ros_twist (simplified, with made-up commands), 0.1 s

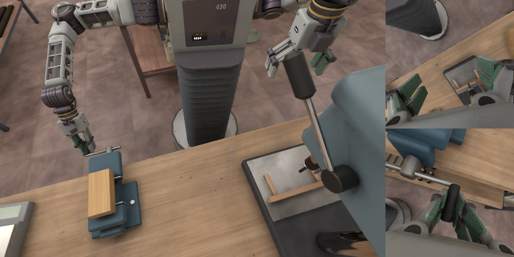R 510 -538 969, 48 12 -87, 23 -97 0, 22. L 472 186 1295, 0 0 -100, 0 100 0, 112. Camera 848 -85 1655, -51 -1 -86, 4 100 -4

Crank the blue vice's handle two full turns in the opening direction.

right_twist: {linear: {x: -0.003, y: 0.012, z: -0.041}, angular: {x: 0.00, y: 0.00, z: 0.00}}
right_gripper: {position: 0.012}
left_twist: {linear: {x: 0.000, y: 0.001, z: 0.000}, angular: {x: 0.00, y: 0.00, z: 0.00}}
left_gripper: {position: 0.112}
